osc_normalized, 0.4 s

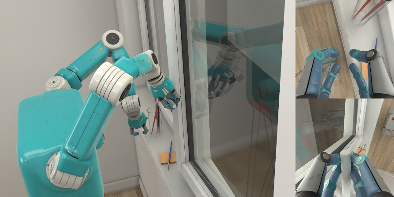R 432 -41 427, 41 6 -91, -70 66 -27, 0, tips 0 -7 121, 5 0 122, 0 6 123, -4 0 122. L 354 282 136, 18 40 -90, 81 46 37, 29, tips 0 21 124, 22 0 123, 0 -22 123, -22 0 123. Camera 87 -1333 1237, 17 85 -50, 96 -25 -10

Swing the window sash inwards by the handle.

[-0.425, -0.086, -0.042, 0.001, 0.004, 0.175, 1.00, 0.000, 0.000, 0.000, 0.000, 0.000, 0.000, 0.000, 0.002, -0.006, 0.000, 0.000, 0.000, 0.000, 0.000, 0.000, 0.000, 0.000, 0.000, 0.53, 0.000, 0.000, 0.000, 0.000, 0.000, 0.000, 0.000, 0.000, 0.000, 0.000, 0.000, 0.000]
